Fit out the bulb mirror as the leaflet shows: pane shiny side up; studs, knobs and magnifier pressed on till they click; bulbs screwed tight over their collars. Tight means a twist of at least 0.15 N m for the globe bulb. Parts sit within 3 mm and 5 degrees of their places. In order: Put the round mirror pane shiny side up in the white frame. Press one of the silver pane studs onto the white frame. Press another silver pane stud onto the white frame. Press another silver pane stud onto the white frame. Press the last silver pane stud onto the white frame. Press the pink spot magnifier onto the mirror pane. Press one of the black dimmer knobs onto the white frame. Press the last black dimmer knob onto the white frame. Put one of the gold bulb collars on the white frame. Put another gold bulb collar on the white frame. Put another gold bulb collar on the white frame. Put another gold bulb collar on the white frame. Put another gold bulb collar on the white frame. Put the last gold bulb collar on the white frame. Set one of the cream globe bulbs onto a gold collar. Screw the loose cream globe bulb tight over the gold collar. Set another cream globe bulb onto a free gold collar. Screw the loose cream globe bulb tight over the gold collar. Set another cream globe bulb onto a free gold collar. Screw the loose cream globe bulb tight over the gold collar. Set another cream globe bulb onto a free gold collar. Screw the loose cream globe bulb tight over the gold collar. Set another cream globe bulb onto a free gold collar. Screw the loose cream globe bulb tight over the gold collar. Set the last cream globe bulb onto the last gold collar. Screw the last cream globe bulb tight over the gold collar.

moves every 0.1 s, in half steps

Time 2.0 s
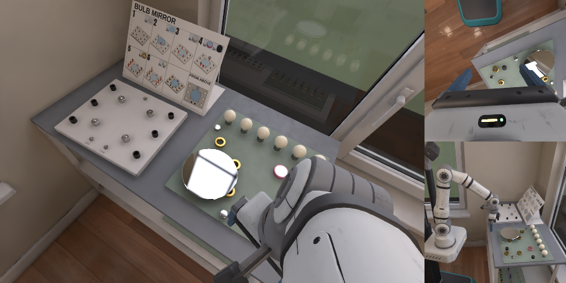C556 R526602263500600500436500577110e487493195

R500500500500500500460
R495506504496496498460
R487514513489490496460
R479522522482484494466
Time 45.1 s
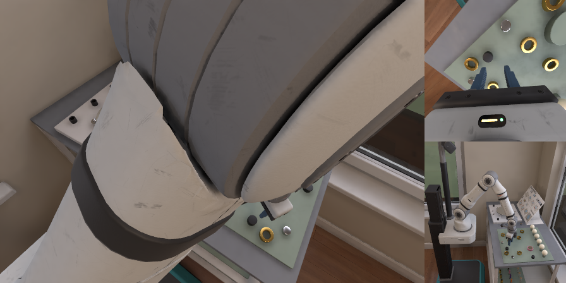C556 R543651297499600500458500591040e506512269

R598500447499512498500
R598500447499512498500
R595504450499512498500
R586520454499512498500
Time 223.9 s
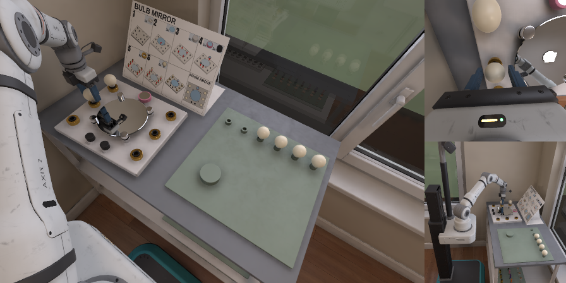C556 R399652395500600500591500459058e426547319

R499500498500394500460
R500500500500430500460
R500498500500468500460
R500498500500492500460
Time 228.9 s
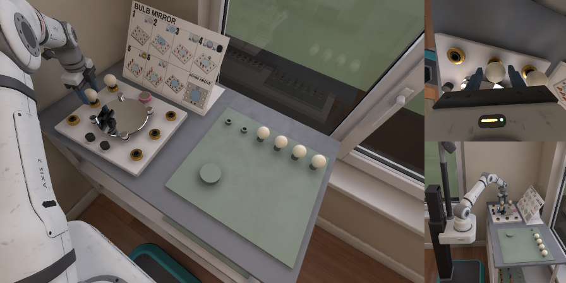C556 R399653395500600500506500600057e426547319

R502498499500388500500
R500498500499386498500
R500500500500386500500
R500500500500388500500
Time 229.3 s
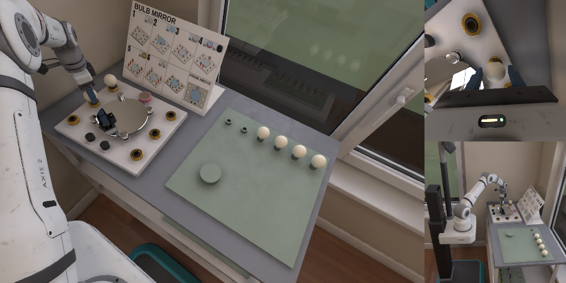C556 R399653395500600500430500572057e426547319

R500500500502388499500
R500500500502388499500
R499500498499388498500
R500498500499388498500
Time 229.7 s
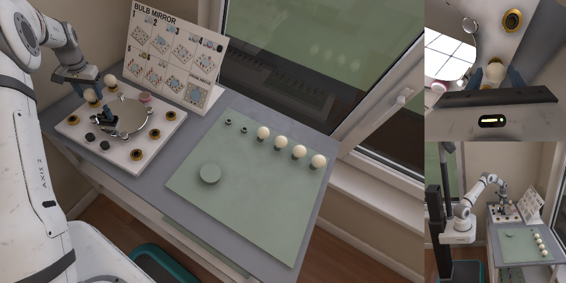C556 R399653395500600500400500508057e426547319

R500500500500388500500
R500500500500388500500
R500500500502388499500
R500500500502386499500
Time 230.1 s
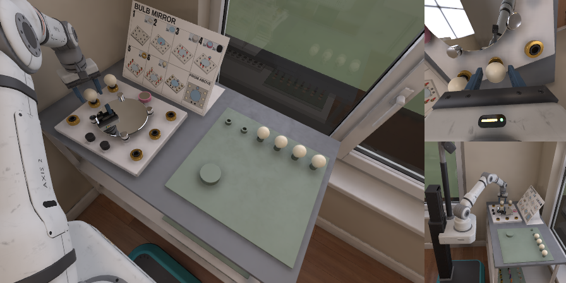C556 R399653396500600500427500432057e426547319

R500500500500386500500
R500498500499388498500
R500500500502388499500
R499500498502388499500
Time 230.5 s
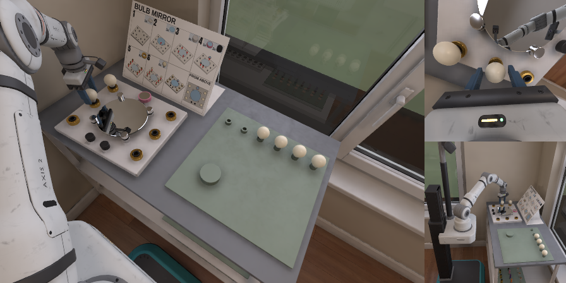C556 R399653396500600500511500401057e426547319

R502498499500388500500
R500498500500388500500
R500500500500388500500
R500500500502388499500
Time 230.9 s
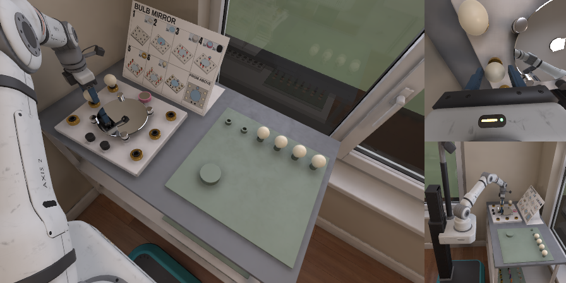C556 R399653395500600500581500441057e426547319

R500500500502388499500
R500500500500394500460
R500500500500430500460
R500500500500470500460
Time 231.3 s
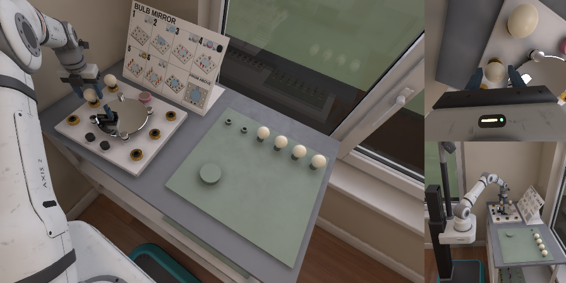C556 R399653395500600500600500504057e426547319

R500498500500492500500
R500498500500498500460
R502498499500500500490
R502498499500500500490
R502498499500500500490
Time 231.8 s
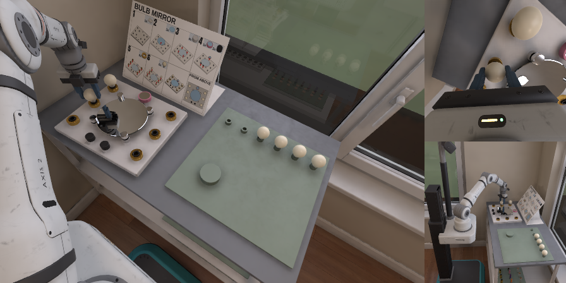C556 R399653395500600500599500511044e426547319

hold
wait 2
R502500499500546500500
R502500499500592500500
R502500499500612500500
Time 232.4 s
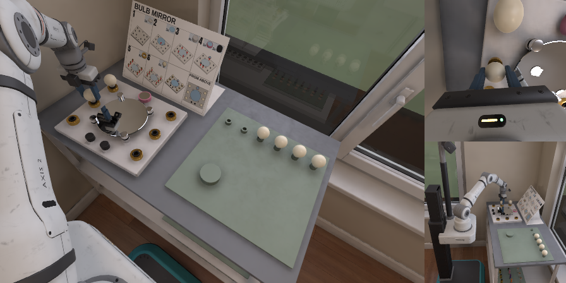C556 R399653395500600500595500470044e426547319

R502500499500614500500
R502500499500616500500
R502500499498616501500
R502500499498616501500
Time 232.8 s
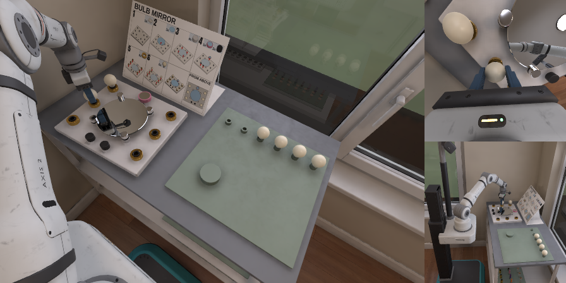C556 R399653395500600500541500409044e426547319

R502500499500614500500
R502500499500614500500
R502500499500614500500
R502500499500614500500
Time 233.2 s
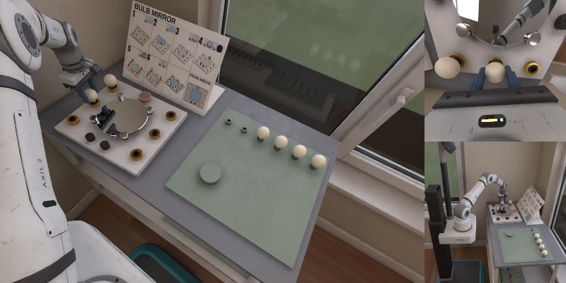C556 R399653395500600500460500408044e426547319

R502500499500614500500
R502500499501614502500
R502500499501614502500
R502500499498614501500
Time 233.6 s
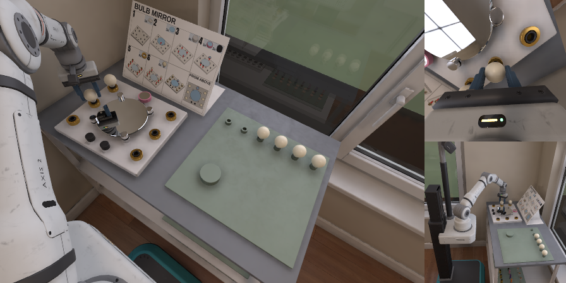C556 R399653396500600501405500468044e426547319

R502500499498614501500
R502500499498614501500
R502500499500614503500
R502500499501614502500
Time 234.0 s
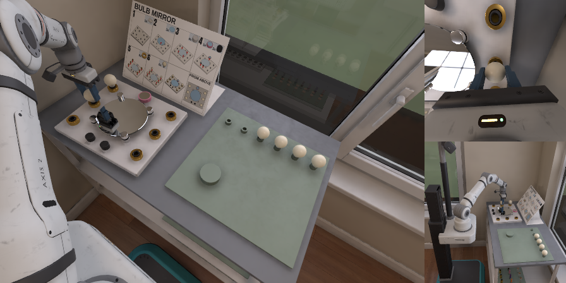C556 R399653396501600500413501549044e426547319

R502502499501612502500
R502502499501612502500
R502502499501614502500
R502502499501614502500
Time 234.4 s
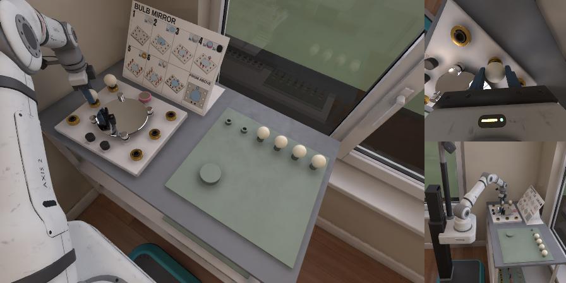C556 R399653395501600499477501597044e426548319

R500502500501614502500
R500502500501614502500
R500502500501616502490
R500502500501616502490
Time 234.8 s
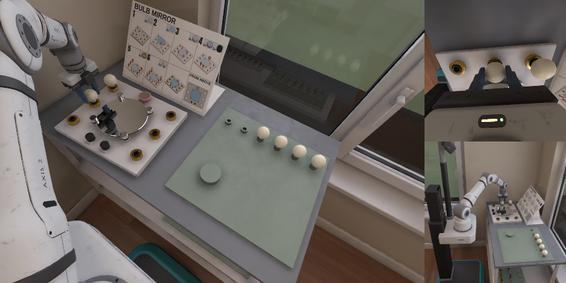C556 R399654395500600500556500583044e426547319

R500502500500608500490
R500500500500570500500
R500500500
R500500500500508500500
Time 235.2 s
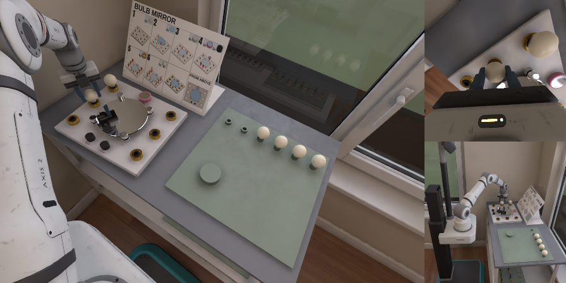C556 R399654395500600500584500554043e426547319

hold
R500500500500502500500
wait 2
R500500500500502500514
R500498500
hold
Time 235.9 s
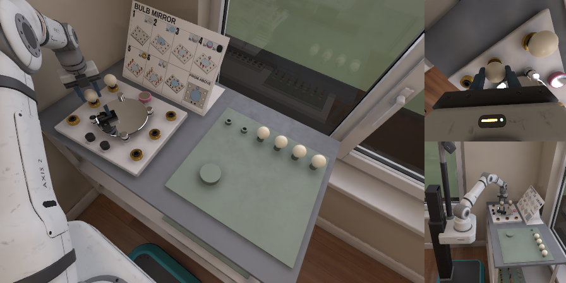C556 R399654395500600500584500554048e426547319

R500498500500494500500
R500498500500460500500
R500498500500422500500
R500500500500404500500
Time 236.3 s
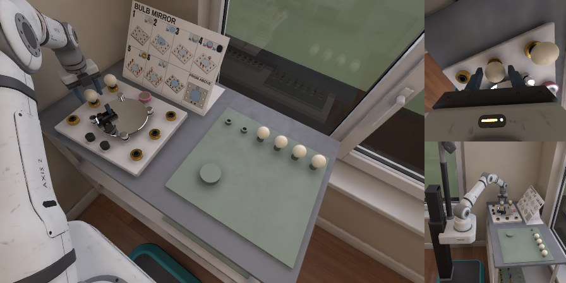C556 R399654395500600500572500569057e426547319

R500500500500400500500
R500500500500400500500
R500500500502402499500
R500500500502402499500
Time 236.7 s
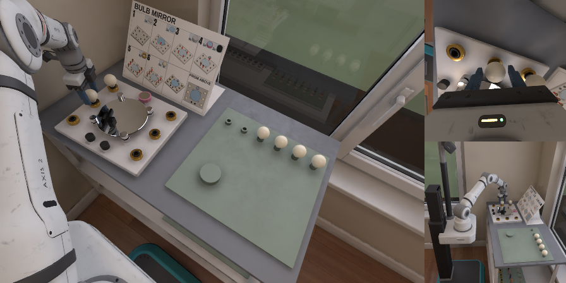C556 R399654395500600500499500600057e426547319

R500498500499400498500
R500498500499400498500
R500500500500400500500
R499500498500400500500
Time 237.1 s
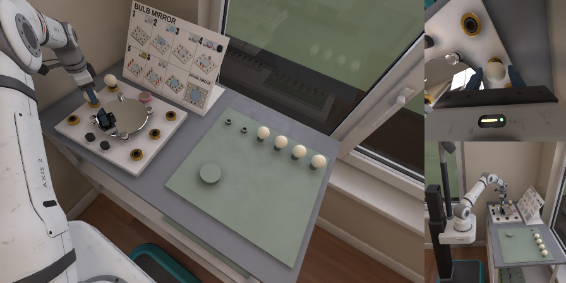C556 R399654395500600500432500573057e426547319

R500500500500400500500
R500500500500400500500
R500500500500408500460
R500500500502438499460
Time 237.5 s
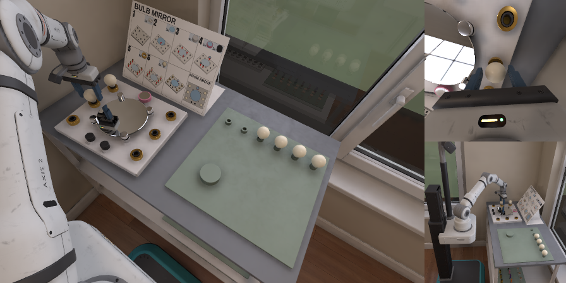C556 R399654395500600500401500510055e426547319

R500500500502472499460
R500500497500492500460
R502500499500498500490
R502500499499500498490
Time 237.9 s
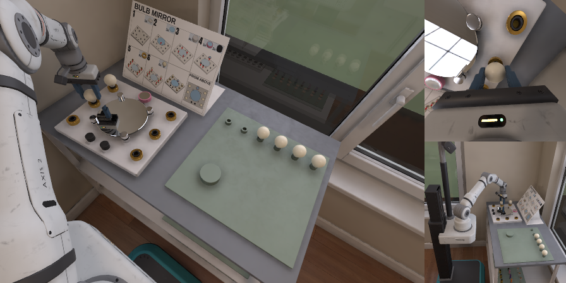C556 R399654396500600501400500498044e426547319

R502500499500500500490
hold
hold
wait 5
R502500499497538500500
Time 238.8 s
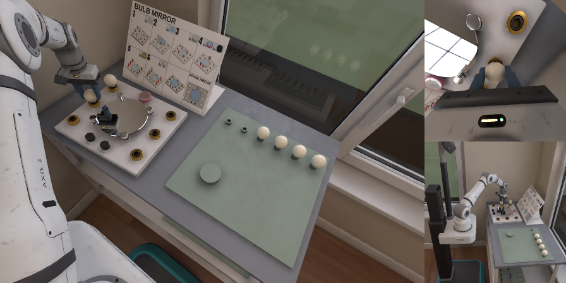C556 R399654396500600501400500498044e426547319

R502500499498576501500
R502500499500594500500
R502500499500594500500
R502500499500596500500
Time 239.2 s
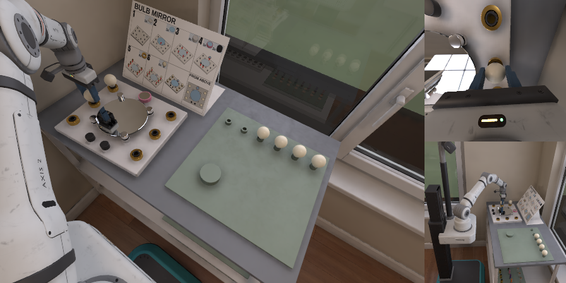C556 R399654395500600500415500553045e426547319

R503502500500596500500
R503502500500598500500
R503502500500598500500
R503502500498596501500
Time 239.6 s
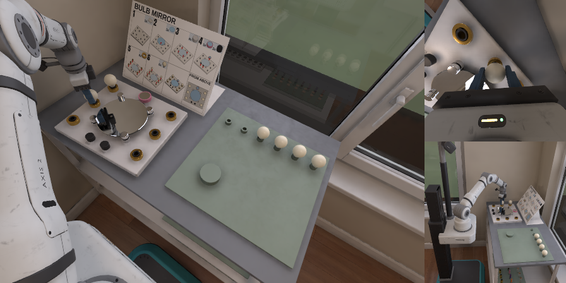C556 R399654395500600500460500592045e426547319

R502502499500590500500
R502502499500558500500
hold
hold
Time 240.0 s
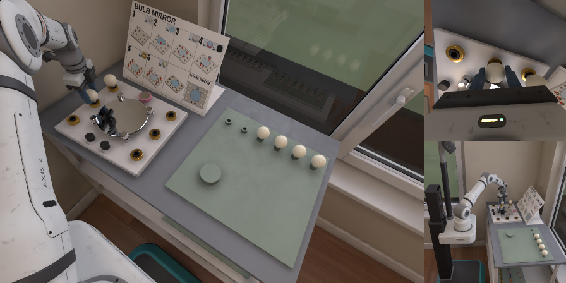C556 R399654395500600500510500600044e426547319

hold
R500500500500502500514
hold
hold
hold
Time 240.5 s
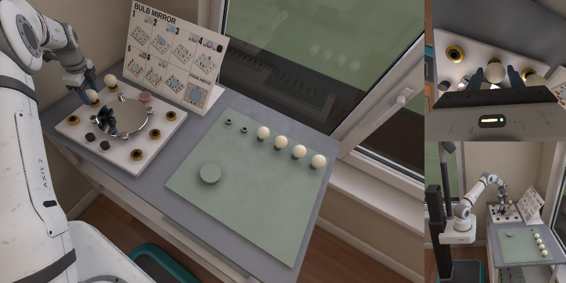C556 R399654395500600500510500599055e426548319

R500500500
hold
R499484498500494500500
R499454498500484500500
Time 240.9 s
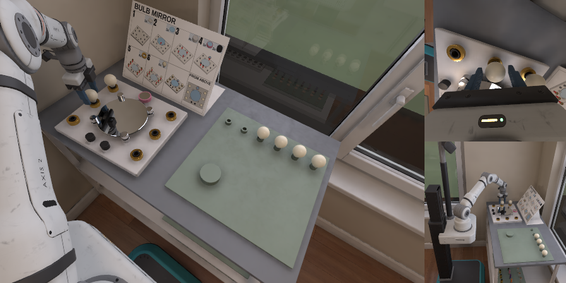C556 R399652395500600500507500600058e426547319

R517436496500474500500
R549440491500468500500
R578462486500464500503
R594482484500462500500
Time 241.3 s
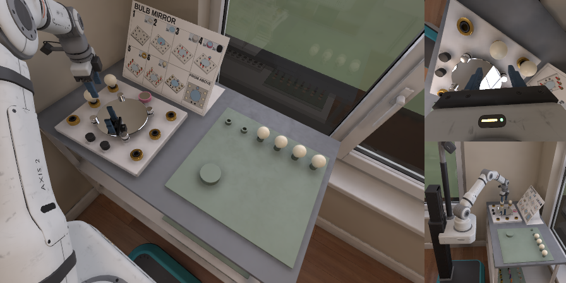C556 R408642394500600500486500599058e432537315

R600496481500462500500
R603500482499464498500
R603500482499464498500
R602500480500462500500
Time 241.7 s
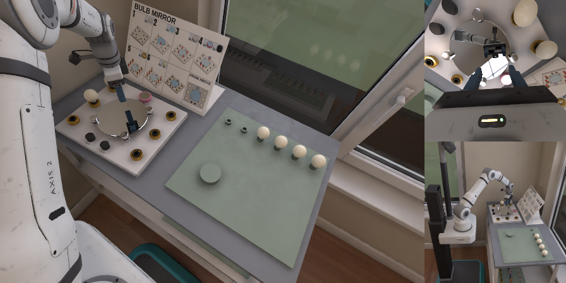C556 R433641389500600500457500590061e443531313

R602500480500462500500
R603500482499462498500
R602500483500464497500
R603500482500464497500
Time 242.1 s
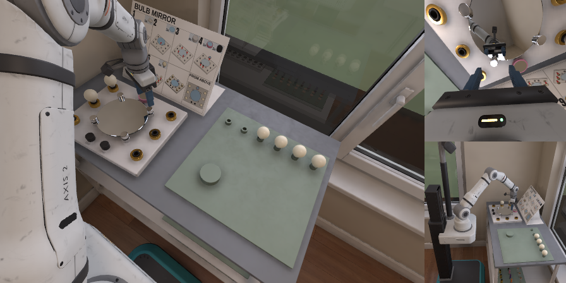C556 R455641385500600500434500575061e454527310

R602500480499462498500
R603500482500462500500
R602498483500464500500
R602498480499464498500
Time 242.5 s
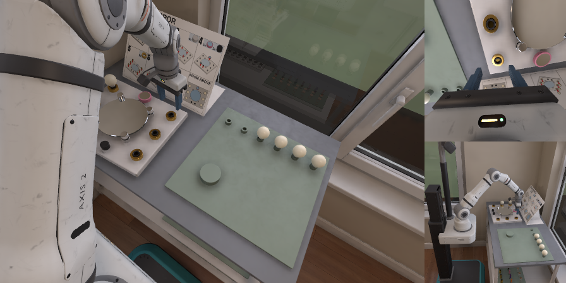C556 R476641382499600500416499554061e465525308

R602500480499462498500
R603500482499462498500
R603500482500462500500
R602500480502462499500
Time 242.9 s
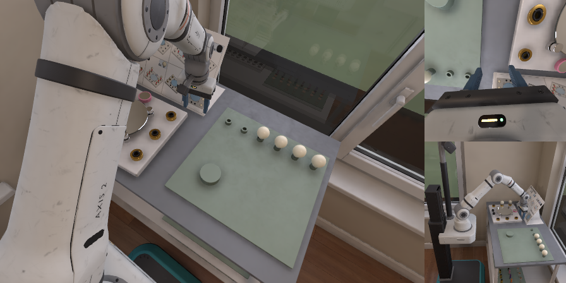C556 R496641378499600500405499532061e476525307

R602500480500464497500
R602498483499464498500
R602500483499462498500
R603500482500462500500
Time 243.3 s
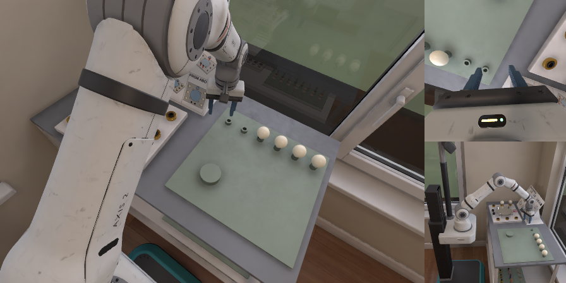C556 R520641374500600500400500501061e487527305

R602500480502464499500
R603498482502464499500
R602500480499462498500
R603502482499462498500
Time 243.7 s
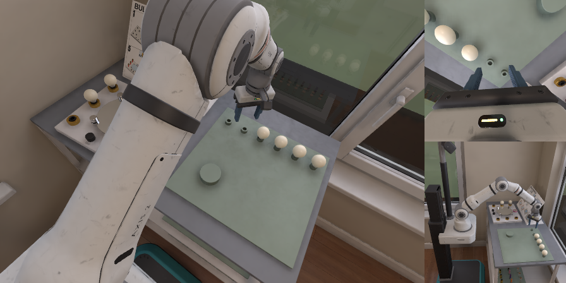C556 R542641370499600500404499474061e498532303

R596512482499464498500
R584526484502466499500
R560540488502470499500
R530544496499478498500
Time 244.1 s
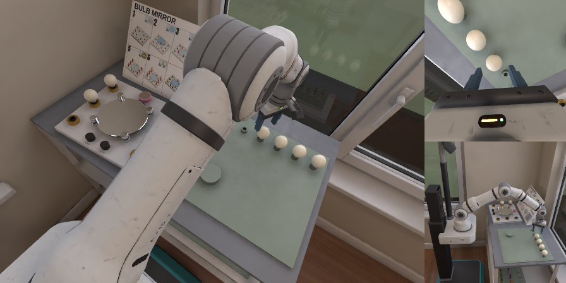C556 R557647367499600500411500454061e508540303

R508536501499486498500
R500520500
hold
R500500500
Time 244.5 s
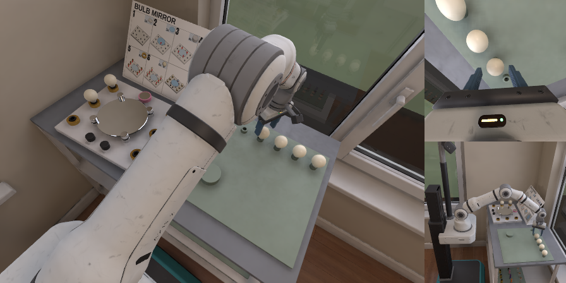C556 R558652367500600500414500448061e509543304

hold
hold
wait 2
R499514498
R499528498
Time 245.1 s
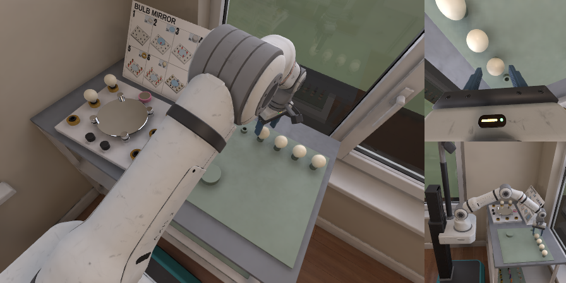C556 R558652367500600500414500448061e509544304

R500532500
R500524500
R502512499
R502504499
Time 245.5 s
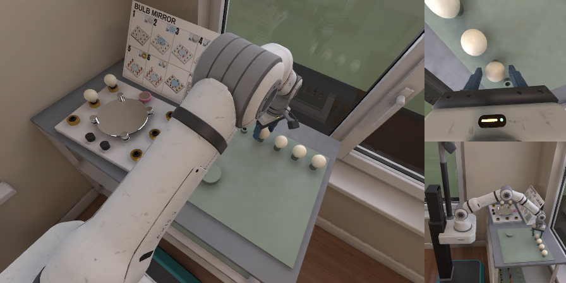C556 R558658367500600500414500448061e510547305

R500500500
R499500498500500500460
R500498500500500500460
R500498500500500500460
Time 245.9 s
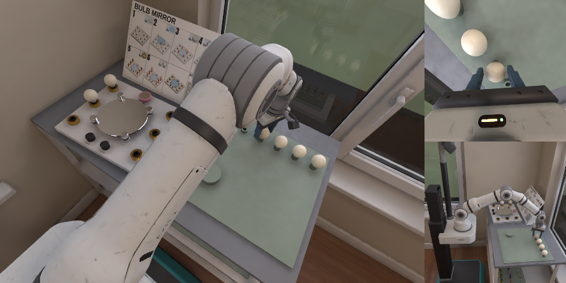C556 R558658367500600500414500448054e510547305

R500500500500500500460
R500500500500500500460
R500500500500500500490
R500494500500498500490
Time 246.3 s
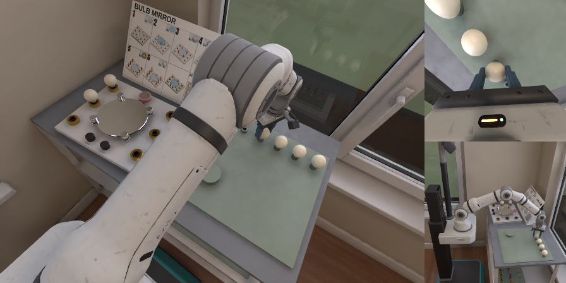C556 R558658367500600500414500448044e510547305

R497468500500488500490
R494440499500478500500
R476420499500470500500
R454420501500466500500
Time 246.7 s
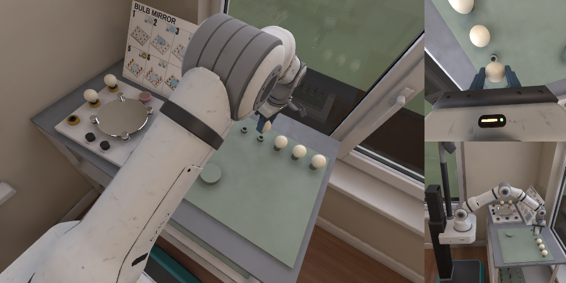C556 R556647367500600500423500437044e507540303

R427440502500464500500
R407464502500462500500
R400484503500462500500
R398494504498462501500
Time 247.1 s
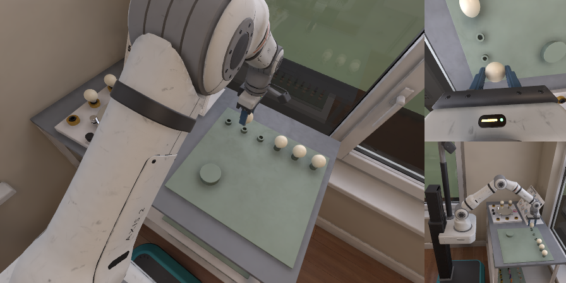C556 R535638367501600500446501416044e496528300

R397500505498464501500
R396500504500464500500
R396498504500464500500
R397500503500462500500
